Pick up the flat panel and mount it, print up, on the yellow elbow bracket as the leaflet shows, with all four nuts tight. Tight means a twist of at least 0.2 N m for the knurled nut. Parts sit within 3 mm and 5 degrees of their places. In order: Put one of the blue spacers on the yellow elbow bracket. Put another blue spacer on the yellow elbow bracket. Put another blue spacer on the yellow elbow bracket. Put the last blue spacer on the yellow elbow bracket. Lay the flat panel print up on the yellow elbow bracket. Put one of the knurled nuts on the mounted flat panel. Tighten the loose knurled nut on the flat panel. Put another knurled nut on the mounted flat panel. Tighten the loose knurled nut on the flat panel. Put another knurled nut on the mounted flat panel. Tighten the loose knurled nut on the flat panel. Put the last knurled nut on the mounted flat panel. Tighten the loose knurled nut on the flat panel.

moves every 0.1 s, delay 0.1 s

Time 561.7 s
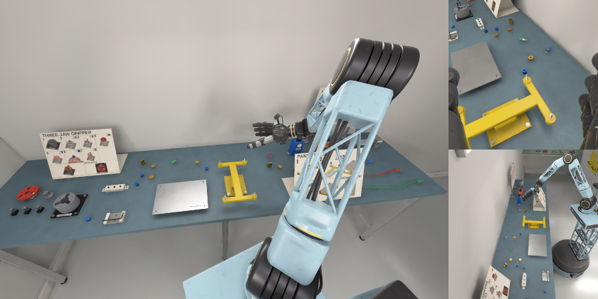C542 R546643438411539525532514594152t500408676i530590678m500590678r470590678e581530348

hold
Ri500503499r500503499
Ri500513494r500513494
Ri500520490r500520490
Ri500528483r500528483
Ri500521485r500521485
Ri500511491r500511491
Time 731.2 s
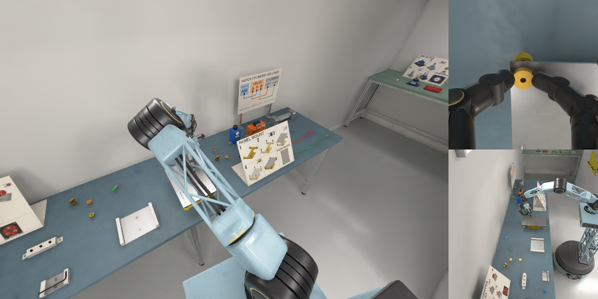C542 R453698453499600500550500413019t500477675i530595676m500520677r470594676e458568354

R503501500500498499500t500509497m500488496
R503501500500496499500t500504499m500495499
R503501500500488500500t500499500m500501500
R503501501500479500500
R503501501499466500500t500499500
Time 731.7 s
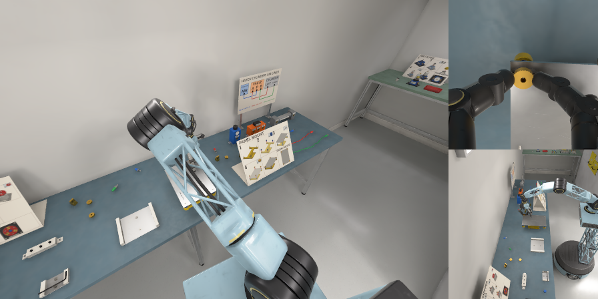C542 R453697453500600500556501417021t500477676i530595676m500521677r470594676e459567355

R502501500499456500500m500501500
R501500500500451500500t500498500m500502500
R500500498500451500500t500497500
R500500498500451500500t500498499m500502500
R501500500500451500500
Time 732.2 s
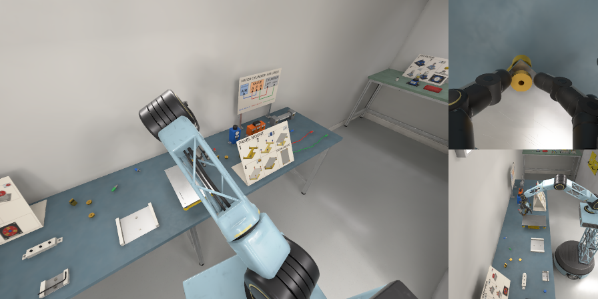C542 R453698453500600500599500485028t500472676i530595676m500524677r470594676e468562360

R501500500500451500500i500507497m500501500r500507497
R499500500499451500500i500508496r500509496
R499500500499450500500
R500500501500450501500i500507496m500501500r500507496
R500500500500450501500t500500501i500513492r500514491
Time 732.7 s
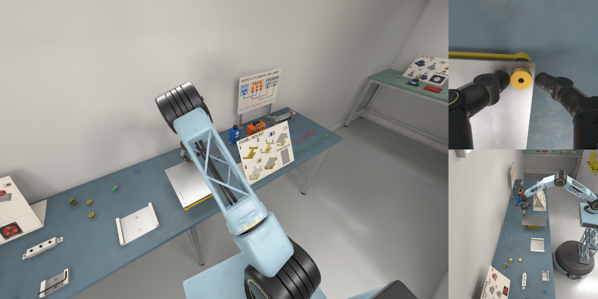C542 R453698453501600500573500568030t500472675i530603672m500525677r470602673e479558365

R499499499500450500500i500514491m500501501r500516489
R499499500500449500500t500500501i500512492
R499500500499449500500i500507495m500501500r500507495e518498509
R500500500499450500500i500506495r500505496
R500500500500450500500i500504496r500504497
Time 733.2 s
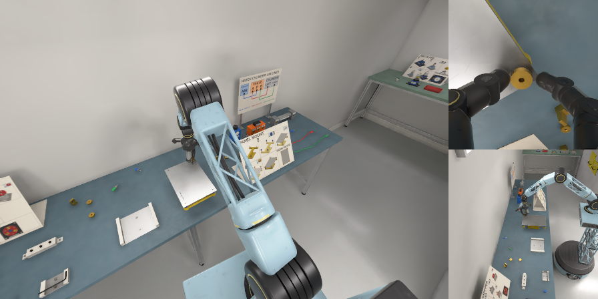C542 R453698453501600500490500599031t500471676i530619662m500526678r470620661e488557370

R499499500500450501500t500499500i500504497r500503497
R500499500500449501500r500502498
R500500500500449500500r500502499
R499500499500450500500i500500499
R499500499500450500500
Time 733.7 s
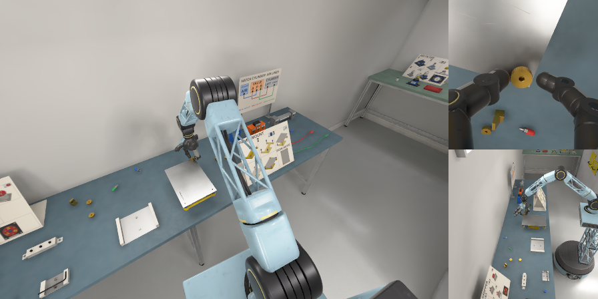C542 R453698453500600500415500552032t500471676i530624658m500527678r470624657e499557375

R500500499500450500500i500501499
R500500499500450500500
R500500499500450500500
R500499500500450500500
R500499500499449500500
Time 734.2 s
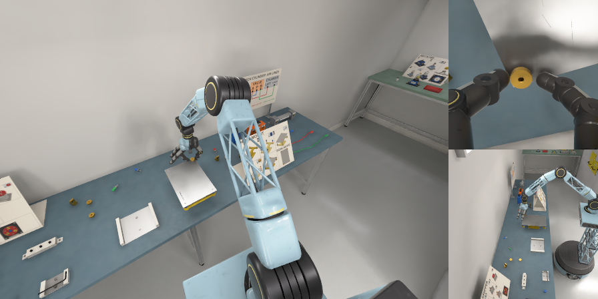C542 R453698453500600501404500473033t500471676i530625657m500527678r470624657e508558379

R500500500500450500500
R501501500500451500500
R500500499500451501500
R500499500500452501500
R501500500500452500500
